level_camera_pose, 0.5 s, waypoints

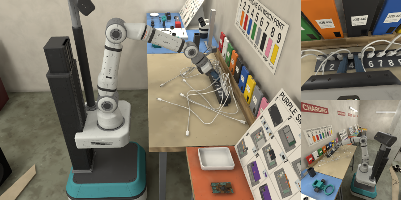R 347 723 1199, 70 71 1, 2 -1 -100, 21. Base. Camera 772, -1 59 81, 100 1 0
R587681550570571501502499400021 B500500500

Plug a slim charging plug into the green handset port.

R577671549567574501500502400021
